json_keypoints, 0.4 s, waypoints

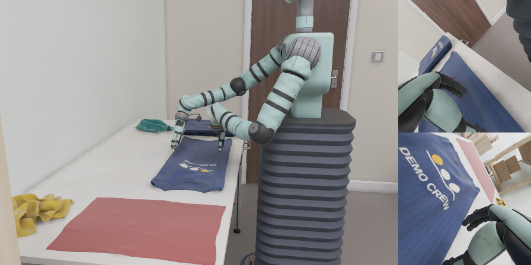R 537 -28 872, 22 0 -98, 3 100 1, 62, tips 12 2 104, 18 77 105, 3 77 105. L 330 -19 873, 0 0 -100, -1 100 0, 62, tips 13 -2 105, 17 -76 105, 4 -77 105. Base. Camera 186 1578 1359, 15 -96 -25, -99 -15 0
{"right": {"points": [510.8, -28.6, 989.2, 536.4, -69.3, 871.8, 538.5, 12.9, 872.5], "thumb": [12.5, 1.8, 104.3], "index": [17.5, 76.7, 105.1], "middle": [3.4, 76.6, 105.3]}, "left": {"points": [330.2, -18.7, 993.2, 329.8, 22.3, 873.1, 330.7, -59.7, 873.2], "thumb": [12.7, -2.0, 104.6], "index": [17.4, -76.2, 105.4], "middle": [3.6, -76.9, 105.4]}, "base": [0.0, 0.0, 0.000]}

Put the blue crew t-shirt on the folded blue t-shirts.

{"right": {"points": [512.7, -24.1, 939.6, 540.8, -65.1, 822.9, 541.5, 17.2, 823.1], "thumb": [12.7, 1.3, 104.5], "index": [17.7, 76.6, 104.9], "middle": [3.3, 76.9, 104.7]}, "left": {"points": [328.3, -23.0, 944.3, 328.7, 18.2, 824.2, 328.2, -64.6, 824.3], "thumb": [12.7, -2.3, 104.6], "middle": [3.2, -77.6, 105.1]}}
